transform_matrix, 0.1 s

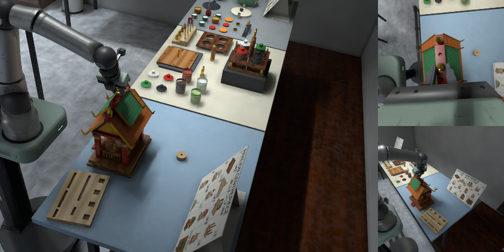R 428 122 1216, -1 42 -91, 100 2 0, 23. Base. Camera 986 -990 2149, -17 73 -66, 95 31 10
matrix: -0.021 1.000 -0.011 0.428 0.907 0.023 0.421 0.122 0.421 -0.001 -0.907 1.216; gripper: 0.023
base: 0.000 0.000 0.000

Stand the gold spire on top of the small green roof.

matrix: -0.020 1.000 -0.010 0.428 0.907 0.022 0.421 0.122 0.421 0.000 -0.907 1.208; gripper: 0.000
